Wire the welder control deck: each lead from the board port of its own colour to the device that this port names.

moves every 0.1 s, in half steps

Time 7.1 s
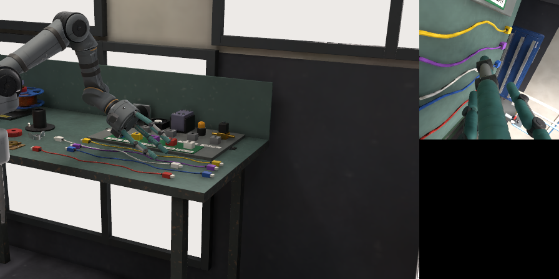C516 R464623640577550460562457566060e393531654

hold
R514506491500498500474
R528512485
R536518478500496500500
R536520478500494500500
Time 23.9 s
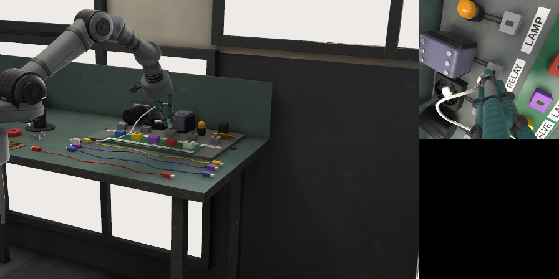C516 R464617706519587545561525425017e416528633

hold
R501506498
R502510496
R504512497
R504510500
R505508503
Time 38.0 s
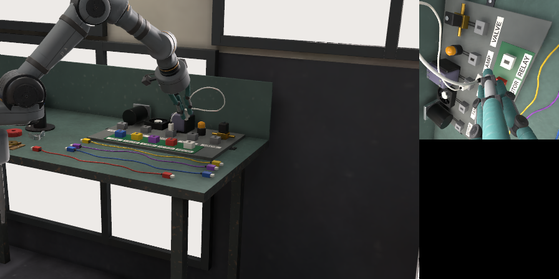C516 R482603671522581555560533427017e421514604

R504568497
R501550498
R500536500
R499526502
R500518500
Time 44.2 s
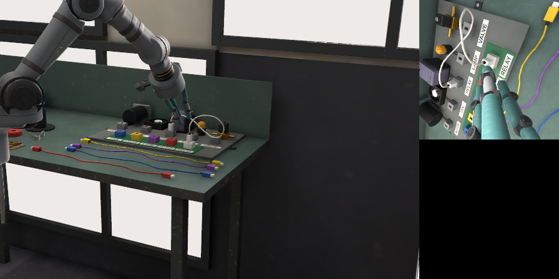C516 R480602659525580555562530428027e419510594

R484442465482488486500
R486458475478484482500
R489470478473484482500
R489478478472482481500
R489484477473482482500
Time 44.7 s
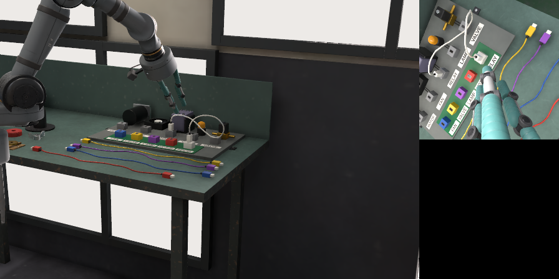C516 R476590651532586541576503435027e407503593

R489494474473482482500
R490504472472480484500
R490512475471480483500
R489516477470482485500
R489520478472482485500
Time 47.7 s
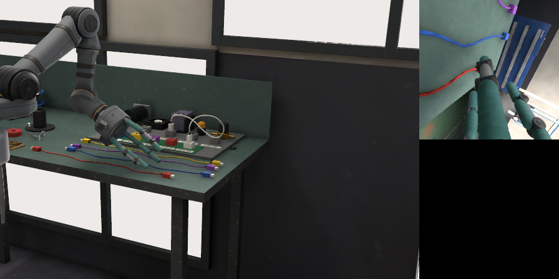C516 R460623617577550461562456566060e403527646

hold
hold
R515506492499498502474
R528512485
R535516480500498500500
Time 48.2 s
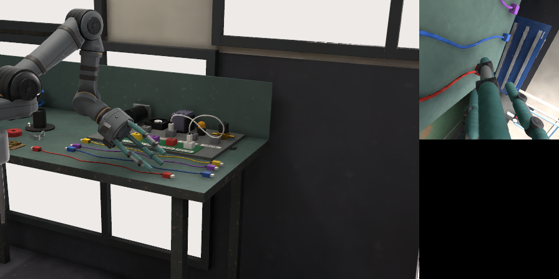C516 R464625615577550461561457567051e406528645

R535520480500496500500
R527520482500496500500
R520518488
R513516493
R509514496
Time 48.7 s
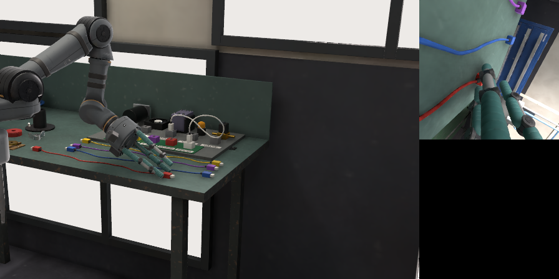C516 R470630611578550463560457568034e414534642

R505510498
R505508498
hold
R505508498502498501490
R505508498502498501490
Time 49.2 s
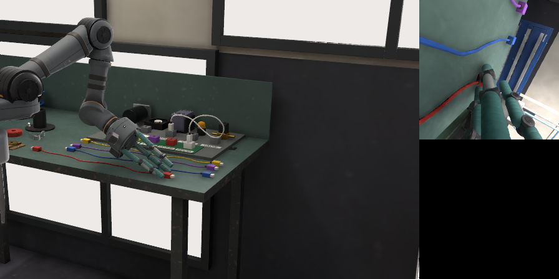C516 R470630611578550463559457568030e415535642

R507508499500500500490
R506504501500500500473
hold
R502502501
hold
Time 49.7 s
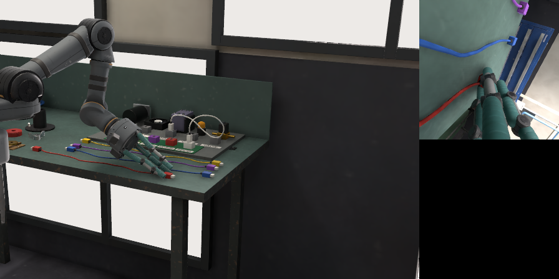C516 R470631611578550463559457568021e415535642

R502502501
R502500501
R502490501
R500476500
R499466497
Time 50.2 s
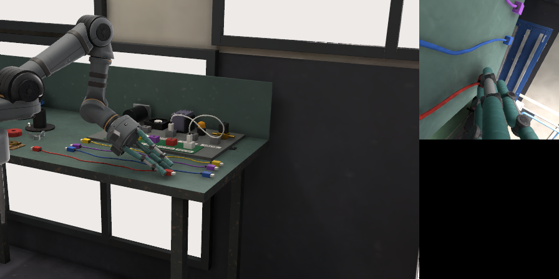C516 R471628611578550464559457568021e414532641

R499464497
R500478500
R500492500
hold
hold
hold
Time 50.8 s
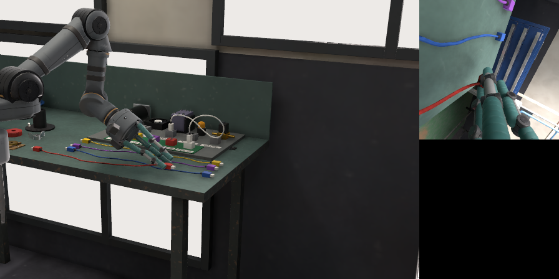C516 R471624611578550463559457568021e412528638

R499490515507504499500
R498478530513508496500
R496474534521514495500
R497476532528518494500
R499476529532518494500
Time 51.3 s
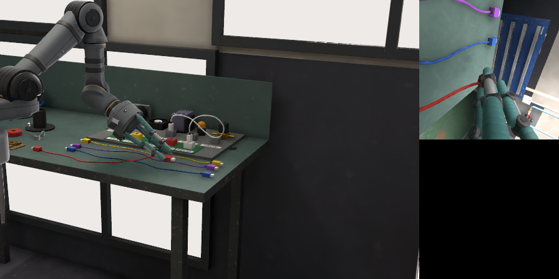C516 R470619618577553464563445555021e407522638

R500476527531518491500
R498478526530520493500
R496480529530520493500
R498478530530520493500
R500476527529520492500
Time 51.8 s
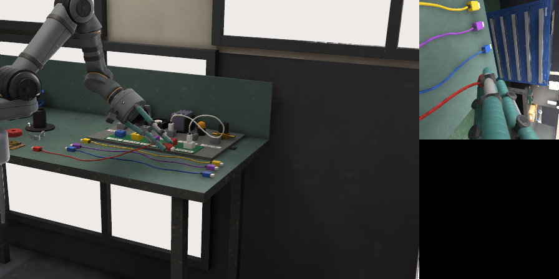C516 R470613625574558466566429524021e401515635

R498478526530522495500
R498478526530522493500
R499478529529522492500
R500478527528522494500
R499478529528522494500
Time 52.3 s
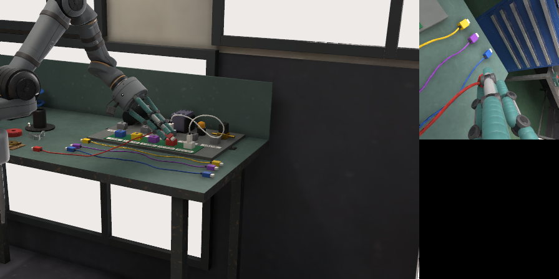C516 R469607632571562467563423493021e396511632

R498478526528522494500
R498478526528522494500
R500476527528522494500
R499478529528524494500
R497478528528524494500
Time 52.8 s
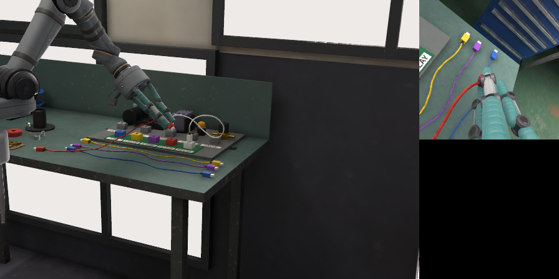C516 R469601640567567469553427457021e393509631

R499478529528524494500
R500480527528524494500
R500482527527526496500
R499484529527526496500
R497486532525524495500
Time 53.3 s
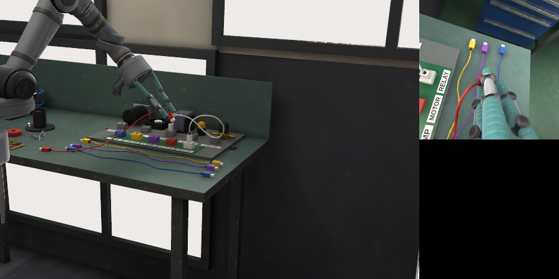C516 R468595648563572471535440428021e392508632

R497486532525524495500
R498486530525526495500
R498488530525528495500
R499492533525526495500
R499494533525526495500
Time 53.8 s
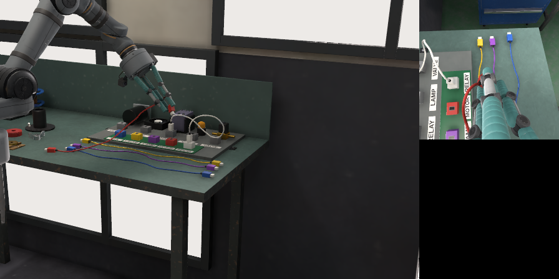C516 R468592656560575473512458410021e391510635

R498494530525526495500
R497494532524528497500
R497496532524528497500
R498498535524528497500
R499498533524528497500
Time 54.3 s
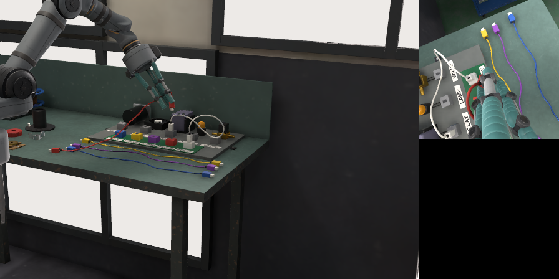C516 R467591664556579475488477403021e392513639

R497498532524528497500
R498502530522528496500
R499504533522528496500
R499506533521530498500
R497508532521530498500
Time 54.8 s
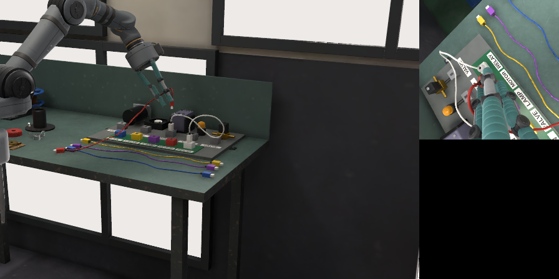C516 R466591674552583477459500409021e394518644

R497514528521528498500
R498518526521528498500
R500524522521530498500
R499530520521530498500
R500546518519526498500
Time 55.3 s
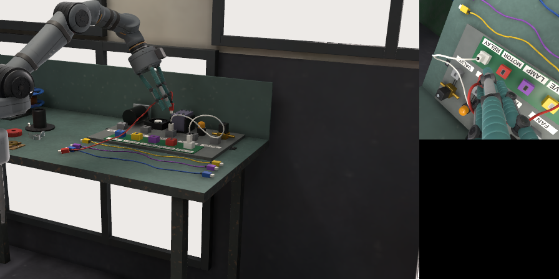C516 R466597681547586480435518426021e396524649

R499562515514522498500
R502566510507512499500
R499562506
R498550504
R499538502
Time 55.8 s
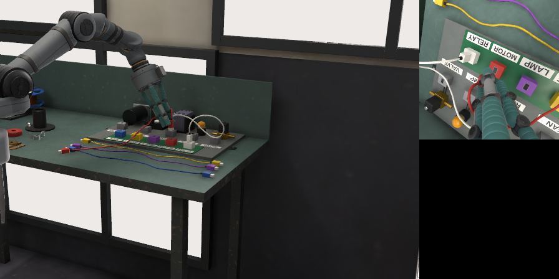C516 R466613683546587480428523435021e398531653

R501526503
R501518503
R499508502
hold
hold
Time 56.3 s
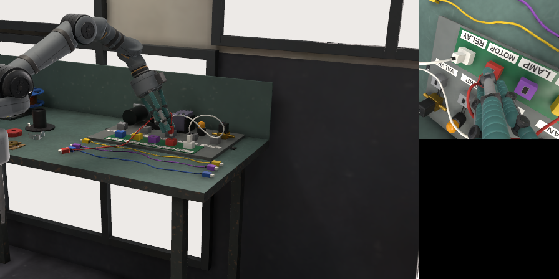C516 R466618683546587480428523434021e399533654

hold
hold
R500506500500506500500
R498510499502508501500
R501512498500506500500
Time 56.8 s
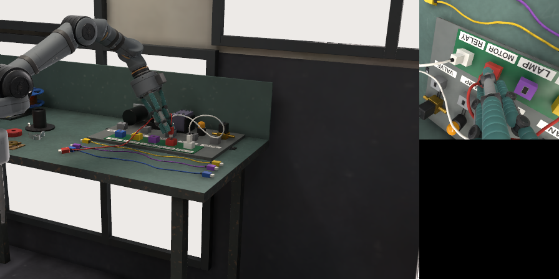C516 R466619683545587479426523437021e399534654

R503508495
R503508495
R503508495
R502506496502494501500
R503506499500490500500
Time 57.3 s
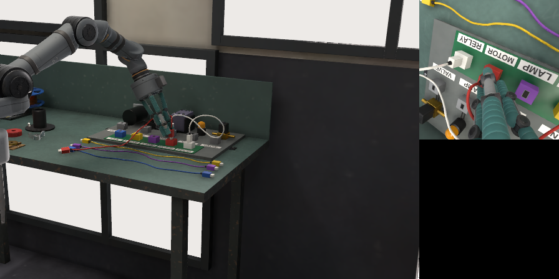C516 R466620682545587480427523436021e400534654

R499506502500494500500
R498508504500502500500
R499508502500510500500
R499510502499516502500
R500510500501512503500
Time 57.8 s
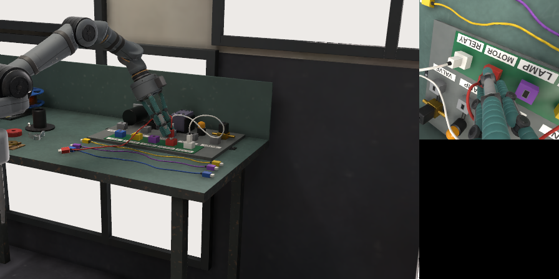C516 R466621683545586477424524439021e400536655

R501510498
R501510498502496501500
R501512498499492502500
R500512500499494502500
hold
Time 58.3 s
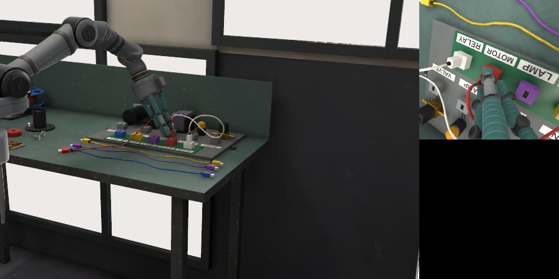C516 R466621682546586479426524438021e400535655

hold
R500506500
R500502500499500502510
R500500500
hold
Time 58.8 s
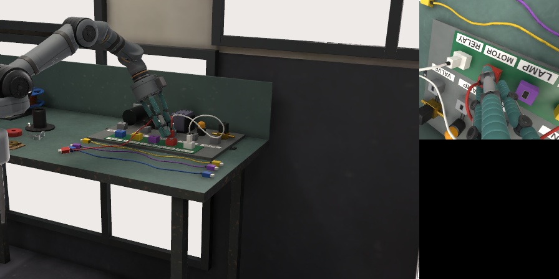C516 R466621682545587478425523438030e400535655

hold
R501500498502498501500
R501500498502484501500
R500500496501470503500
R498498495501462503500
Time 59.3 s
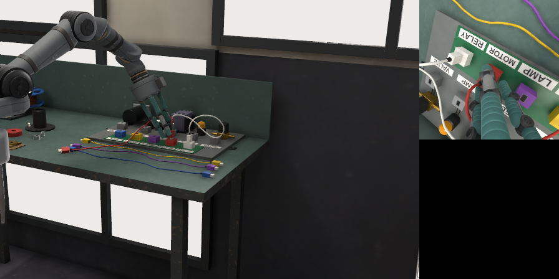C516 R466621682547587486435523427031e399530652

R498498495501462503504
R498500495501462503500
R501500494501462503500
R501500494501464503500
R500500496500464504500
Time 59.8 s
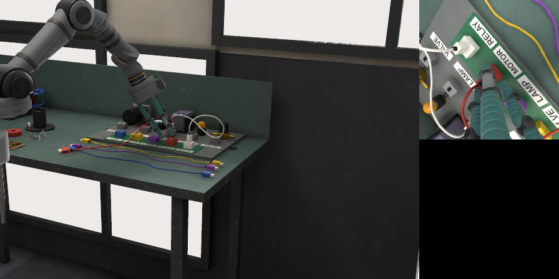C516 R466621680547588504465523409035e399521643

R502500496498462504500
R503500495499462502500
R503500495501462503500
R500500496500462504500
R503500495500462504500
